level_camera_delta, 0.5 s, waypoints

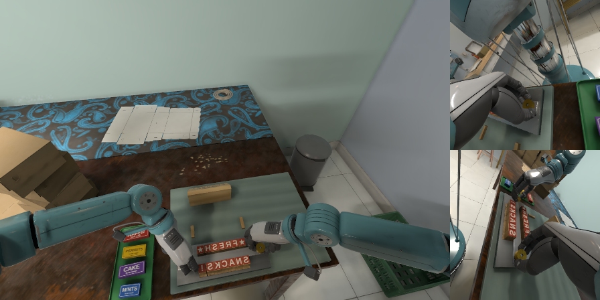R 102 622 219, 0 100 -1, -93 1 36, 19, tips 14 29 124, 24 64 125, 6 64 125. L -117 623 181, 0 100 0, -78 0 63, 19, tips 16 -30 124, 24 -64 125, 6 -65 125. Base. Camera 1422, 0 72 70, 100 0 0

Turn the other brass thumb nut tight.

R500500500501622499485t502511497i499495498m500495498 L501500501500622501485t498489497i499506498m500506498 B500500500
